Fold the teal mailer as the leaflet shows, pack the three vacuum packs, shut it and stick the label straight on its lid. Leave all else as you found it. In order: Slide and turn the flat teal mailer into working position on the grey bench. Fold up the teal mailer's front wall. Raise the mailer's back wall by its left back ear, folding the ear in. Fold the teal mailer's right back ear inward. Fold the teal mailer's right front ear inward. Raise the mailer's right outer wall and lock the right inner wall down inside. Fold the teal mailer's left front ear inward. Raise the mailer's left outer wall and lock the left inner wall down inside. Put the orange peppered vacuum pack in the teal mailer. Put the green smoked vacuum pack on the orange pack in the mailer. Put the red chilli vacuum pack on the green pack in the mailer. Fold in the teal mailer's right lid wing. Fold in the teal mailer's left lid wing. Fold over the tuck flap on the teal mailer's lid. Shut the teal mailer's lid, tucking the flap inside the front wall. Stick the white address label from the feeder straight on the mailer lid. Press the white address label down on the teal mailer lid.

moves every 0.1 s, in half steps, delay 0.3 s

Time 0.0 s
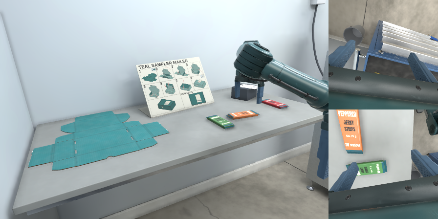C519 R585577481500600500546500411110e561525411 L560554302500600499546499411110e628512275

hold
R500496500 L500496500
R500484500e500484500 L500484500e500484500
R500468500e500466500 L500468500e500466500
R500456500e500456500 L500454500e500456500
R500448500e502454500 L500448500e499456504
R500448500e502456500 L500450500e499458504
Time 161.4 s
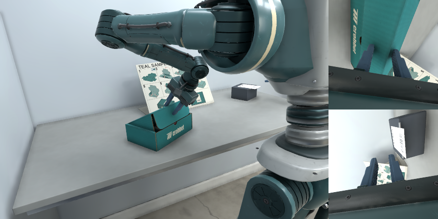C519 R638574561433517572512599487024e692510473 L498575459452578540440437550038e465498408

hold
hold
L494504501491500487513
L491504502481500477526
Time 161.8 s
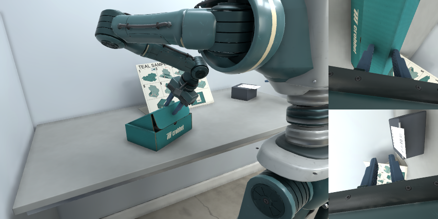C519 R638574561433517572512599487024e692510473 L498575459452578540440437550038e465498408

L490502506478500472500
L494500507476500472528
L497500505476500472500
L497500503478500472523
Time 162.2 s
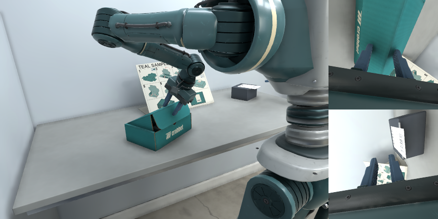C519 R638574561433517572512599487024e692510473 L497575459461586533434449555052e462496403

L497502503478500472500
L500500502478500472518
L498500501478500474500e500502500
L497500503481500477491
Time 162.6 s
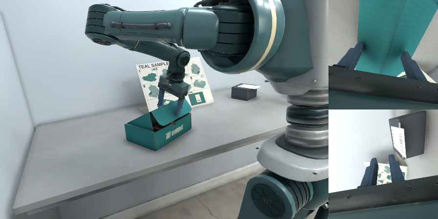C519 R638574561433517572512599487024e692510473 L496575460481597516426475562088e460495399

L495506505495500495500
L492512506513500515476
L490514508519500523500
L489510510519500523479
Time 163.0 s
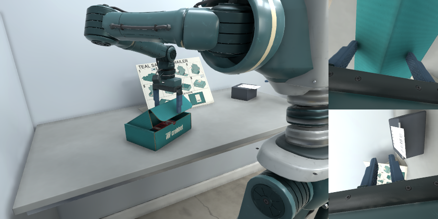C519 R638574561433517572512599487024e692510473 L496575461498600502423497564096e460496399

L487508511518500519500
L487506509513500513500
L492504506506500508500
hold
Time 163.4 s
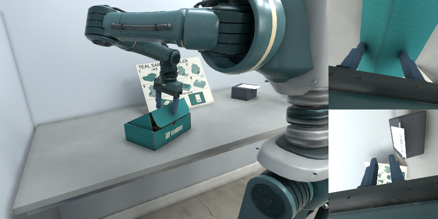C519 R638574561433517572512599487024e692510473 L494577463482597515426477563064e460496400

hold
hold
R454508495499494496476
R408516490496488493500
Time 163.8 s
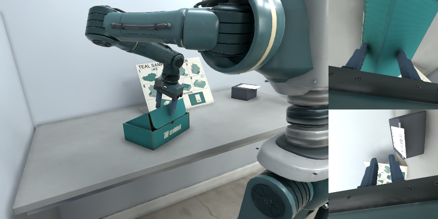C519 R638574561433517572512599487024e692510473 L492578464477595519427470561062e461496400

R386518487496484493500
R388516485496484491500
R388516485496484491500
R390516488496486491500
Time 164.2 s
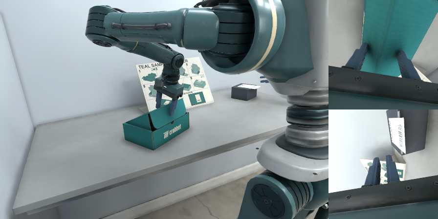C519 R625577560430521568516598486004e690513476 L492578464477596519427470561062e461496400

R390518486494486490500
R392518486494484490500
R392518486496484491500
R392518486496486491500
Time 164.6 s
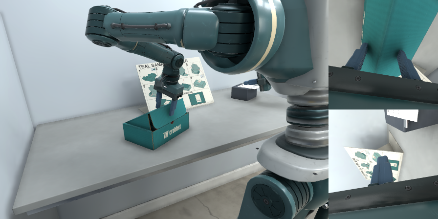C519 R601580557424527559524596486000e684521481 L492578464477596519427470561062e461496400

R391514482496486493500
R393512476496484493500
R395510466494484490500
R399504459494486490500
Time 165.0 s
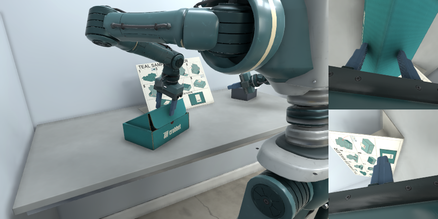C519 R578584553420534549532594486000e673528488 L492578464477596519427470561062e461496400

R402500447496486491500
R408496439496486491500e456536504
R414490430496484491500e457526506
R419486427496484493500e457522506
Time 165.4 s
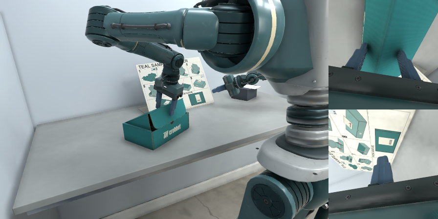C519 R555585546417541538539591487000e661534492 L492578464477596519427470561062e461496400

R420488423496484493500e453522505
R420486423496486491500e449516508
R422484423496486491500
R422486421494484490500
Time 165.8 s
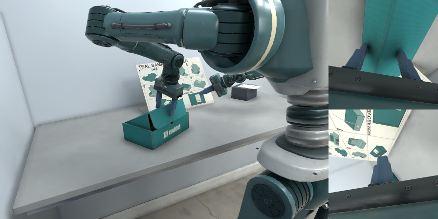C519 R537583530416548527547588489000e651540493 L492578464477596519427471561062e461496400

R420486421494484492500
R420488421496484493500e427504505
R424496422496486493500e423504502
R431502428496488493500e427508497
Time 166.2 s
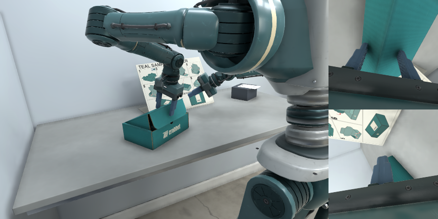C519 R520579513417554516554584492000e638543495 L492578464477596519427470561062e461496400

R456504454e454508495
R485500484500498498500
hold
hold
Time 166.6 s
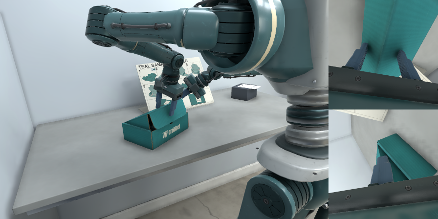C519 R504579497419559506558581495000e624544494 L492578464477596519427470561062e461496400

hold
hold
R500502502
hold
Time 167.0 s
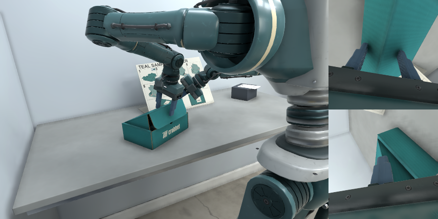C519 R504579496420559506559581496000e624544494 L492578464477596519427471561062e461496400

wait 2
R495520497
R491540496
R491542494
R495530497
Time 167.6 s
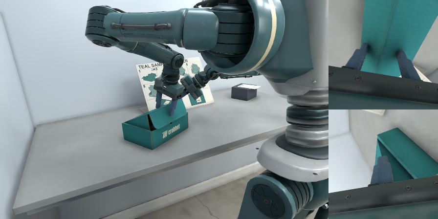C519 R504579497419559506559581496000e623545494 L492578464477596519427470561062e461496400

R499524498
R499518498
R500526498
R500530500 L498502501
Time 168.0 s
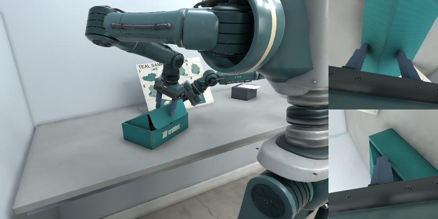C519 R502587496419559506558581496000e622548492 L492578464477596519427470561062e461496400

R502530500
hold
hold
L490500508e500492500
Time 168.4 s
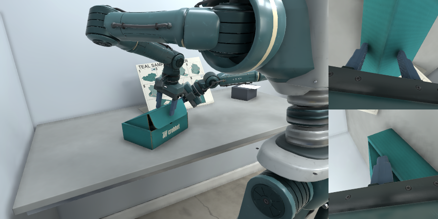C519 R502587495418557506557582496000e622549491 L493578463477595519427470561061e461496400

L485498513
L482498516
L482502514
L484504515
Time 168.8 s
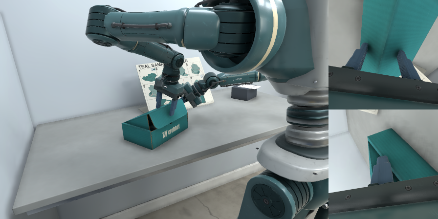C519 R502587495418556506556583496000e622548491 L492577464478596519427471561062e461495400

L487506511
L489506510
hold
hold
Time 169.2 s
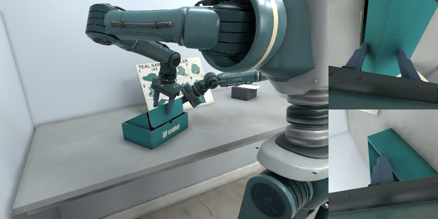C519 R502587495418556506556583496000e622548491 L489577466478596519427471562062e461495400

hold
L500510502
L502516499
L502518499
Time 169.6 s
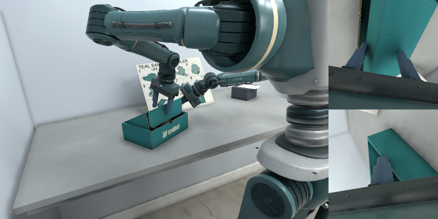C519 R502587495418556506556583496000e622548491 L489577466478596519427471562062e461496400

R500526500 L502518499502500500507
R495508503 L505518495
R495488511499500494524e493482513 L508518494500500500507
R520470536500504498500e520474521 L510516494
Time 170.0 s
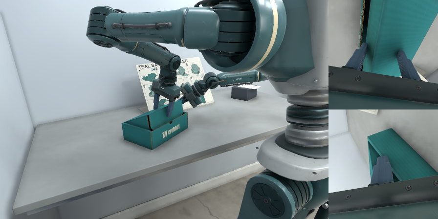C519 R502587495418556506556583496000e622548491 L490580465477596519427470561067e461497401

R552460556501508502500e554472521 L513518491
R571466571503510505500e572476515 L513522491
R571476579504512507500e570480509 L508524494
R567486582504514509500e565482505 L503526497
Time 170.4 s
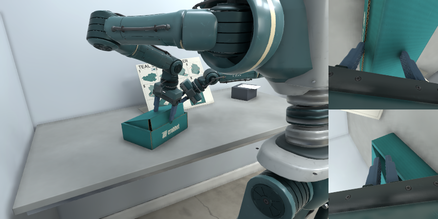C519 R507582502419558509558582494020e627544494 L492584464477595520427470561074e461499401

R566490584504514509500e561482502 L502526499
R568490582504514509500e556482499 L500524498
R570490583504516507500e554480499 L500520498
R574490578504516507500e552480496 L500514498
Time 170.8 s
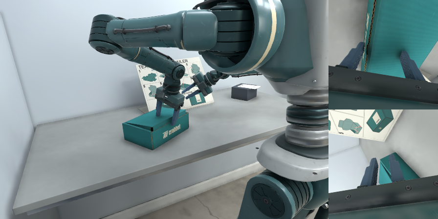C519 R522578520417552518552585492024e641540496 L493589463477595520427470561074e461502403

R578490568504514509500e557478493
R586492560504514509500e563478486
R592494553504514507500e564478483
R595492542504514507500e567478477
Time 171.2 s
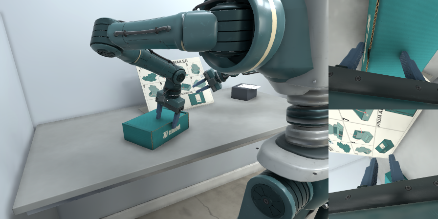C519 R538576536416546529545589489024e653535495 L493591463477595520427469561075e462503403

R599494532504514509500e569478471
R601496525504514509500e568480465
R604496521504516507500e565480462
R602496519504516507500
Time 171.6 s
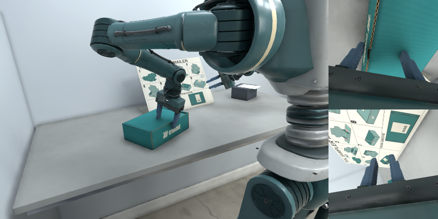C519 R559575546417540539538592487024e668530490 L493591463476595520427469561074e462503403

R602494519504514509500
R602494519504514509500
R604494519506514508500
R602496519504514507500
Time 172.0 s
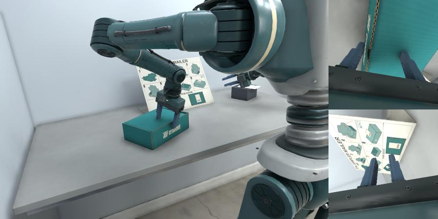C519 R581573550420534550531594486024e681525482 L493591463476595520427469561075e462503403

R602496521504514509500
R602496519504514509500
R604496519504514507500
R604496519504516507500
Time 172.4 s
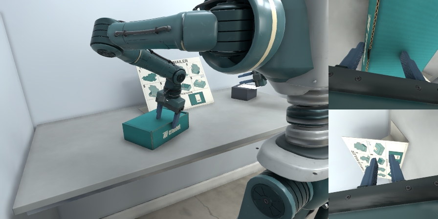C519 R604572554424527559523596486024e689516476 L493591463476595520427469561074e462503403

R602500521504516507500
R594512527504514507500
R579520530502510507500
R547518520501506504500
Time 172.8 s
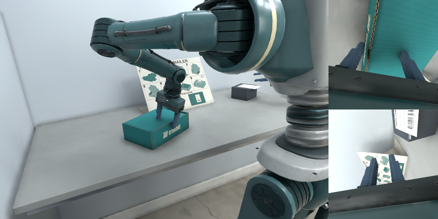C519 R627571558430521568516598487024e693509473 L493591463476595520427469561075e462503403

hold
hold
hold
hold
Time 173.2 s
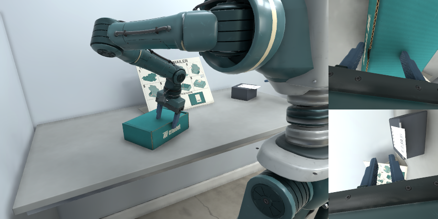C519 R638574562433517572512599487024e692511473 L493591463476595520427469561074e462503403

hold
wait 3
R496536507500502500500
R492572515
R485576519
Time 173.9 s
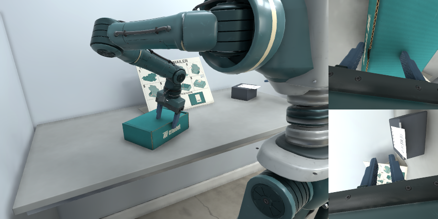C519 R638574562433517572512598487024e692511473 L493591463476595520427469561075e462503403

R482554522
R477530527
R474512531
R477504525
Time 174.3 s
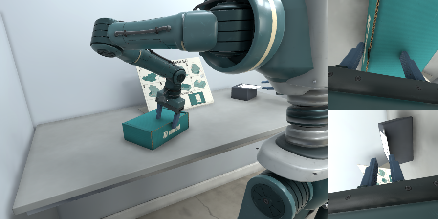C519 R635588566433517572512599488024e687525475 L493591463476595520427469561074e462503403

R486502515
R494500507
R497498503
hold
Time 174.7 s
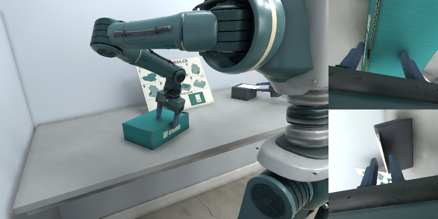C519 R630590571433517572512598488024e683529478 L493591463476595520427469561074e462503403

R500500500500502500476
hold
R500500500500500500500
hold
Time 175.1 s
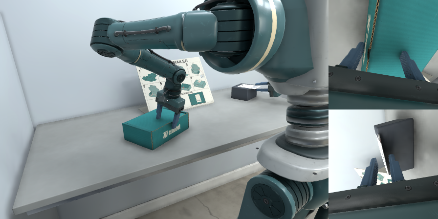C519 R630589571434517573512599487022e683529478 L493591463476595520427469561074e462503403

hold
hold
hold
hold
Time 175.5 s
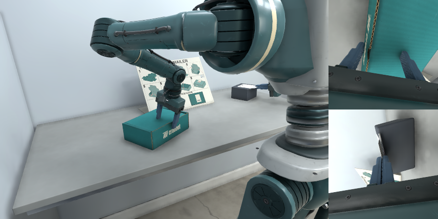C519 R630589571434517573511599488000e683529478 L493591463476595520427469561075e462503403

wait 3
R505468495 L498468493
R505432489 L491434486499500498460e490456473
R492410473 L466432479500500500460
R468414463499498498500 L441458471498500500460
R438434458497498495500 L425480471499500498460
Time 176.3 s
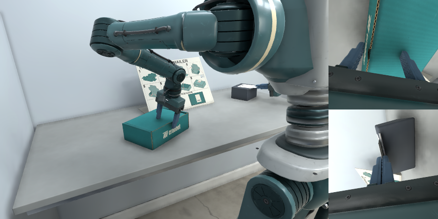C519 R631585571434517573512599487000e687523476 L493586463477595520427470561074e460499400

R419456452493496494500 L420492472500502498460
R412472448491496494500 L420500472500502500460
R411480450494496492500 L426504474500500502462
R416486455494496492500 L439518481500500502500e494504464
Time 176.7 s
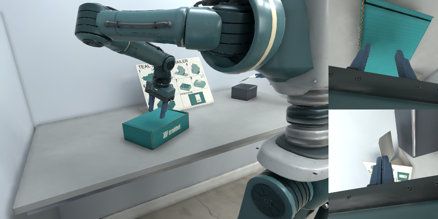C519 R622569563434520572514598486000e692511473 L480578456478596519427471562043e456495385

R423488461494496492500 L451532490e498510483
R427492462494496492500 L463536493e499512494
R427492460493496494500 L481530495
R425490459493496494500 L494522499
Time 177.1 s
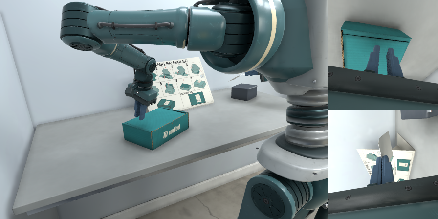C519 R603564552433528569520596481000e691511474 L465581451478596519428471562007e454497376

R420492456494496492500 L500518500
R411492450492496490500e462524536 L501516502
R406494444490496489500e453526542 L500516502e500514500
R405496442492496490500e444532544
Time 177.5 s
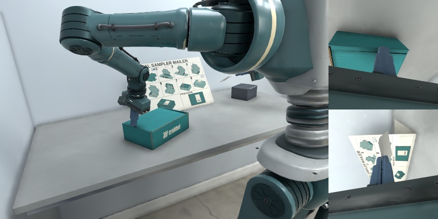C519 R587561543432533565524594477000e687516478 L461587450477596519428471562000e454499377

R405500440492496492500 L500514500
R405498440492496492500
R407500441490494491500
R408502439492494492500
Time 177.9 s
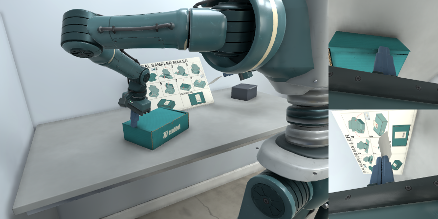C519 R567560530432542561532591473000e675523488 L461587451477595519428470562000e454500376

R410506437493498494500
R411508433e398540523
R413508434
R413508434
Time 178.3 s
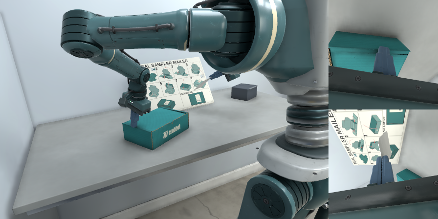C519 R547559517433549556538587469000e656532495 L461587451477595519428470562000e454500376

R413512434
R413512434
R413510434
R414510432
